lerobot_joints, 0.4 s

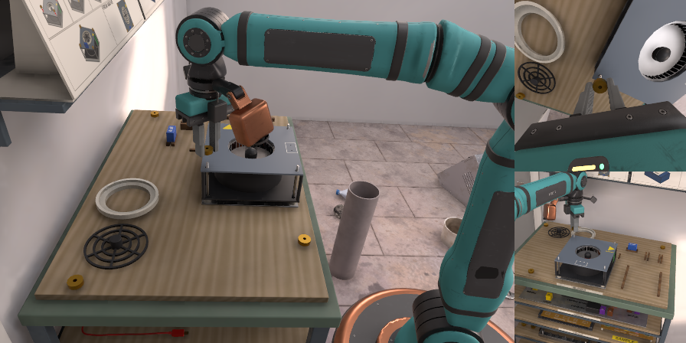R joints 7 1 92 0 88 -145, 660 -78 158, 0 0 -100, -68 -74 0, 25. Camera 528 585 560, 3 -83 -56, -99 -8 7
{"j1.pos": 7.4, "j2.pos": 0.7, "j3.pos": 91.9, "j4.pos": 0.1, "j5.pos": 87.5, "j6.pos": -144.9, "grip.pos": 22}

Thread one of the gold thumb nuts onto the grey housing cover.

{"j1.pos": 7.5, "j2.pos": 0.6, "j3.pos": 93.2, "j4.pos": 0.1, "j5.pos": 86.3, "j6.pos": -144.9, "grip.pos": 15}
